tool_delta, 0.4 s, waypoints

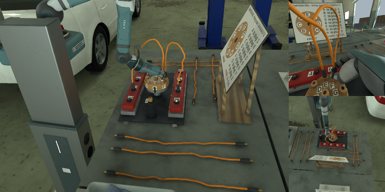R 43 657 1197, 46 72 52, 74 1 -67, 3, tips 16 33 124, 16 57 125, 6 45 63. Base. Camera 1660, -4 55 84, 100 7 0

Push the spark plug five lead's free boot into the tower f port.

R497500503500500500497t505531486i505471484m500500500 B500500500
